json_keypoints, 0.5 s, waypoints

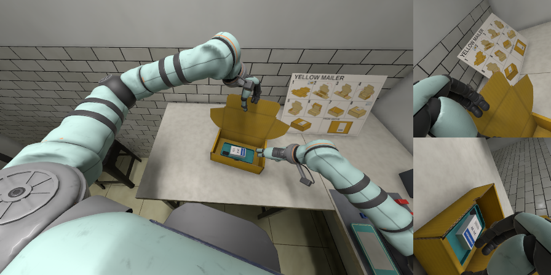R 423 -115 958, 43 -1 -91, 1 100 0, 34, tips 13 17 104, 18 63 106, 3 63 105. L 471 3 1161, -6 -24 -97, -89 46 -6, 37, tips 12 -13 105, 17 -63 105, 3 -64 105. Base. Head 18 51. Camera 86 23 1460, 56 20 -80, 32 -95 -1
{"right": {"points": [371.7, -114.4, 1066.9, 422.5, -142.0, 958.4, 423.0, -88.3, 958.2], "thumb": [13.0, 16.8, 104.4], "index": [17.9, 62.9, 105.5], "middle": [3.2, 63.4, 105.3]}, "left": {"points": [478.2, 31.9, 1277.0, 446.1, 16.6, 1158.9, 496.8, -9.7, 1162.3], "thumb": [12.4, -13.4, 104.6], "index": [17.5, -62.9, 105.4], "middle": [3.4, -63.6, 105.3]}, "base": [0.0, 0.0, 0.000], "head": [0.321, 0.888]}

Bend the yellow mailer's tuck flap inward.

{"right": {"points": [372.4, -114.1, 1066.9, 423.2, -140.7, 958.3, 423.6, -88.9, 958.2], "thumb": [13.0, 16.9, 104.2], "index": [17.9, 61.9, 105.5], "middle": [3.2, 61.2, 105.4]}, "left": {"points": [531.3, 63.0, 1279.5, 515.5, 22.2, 1164.9, 565.4, 21.4, 1169.3], "thumb": [12.7, -16.0, 104.4], "index": [18.5, -60.9, 105.2], "middle": [3.4, -60.9, 105.1]}, "base": [0.0, 0.1, 0.000], "head": [0.320, 0.887]}
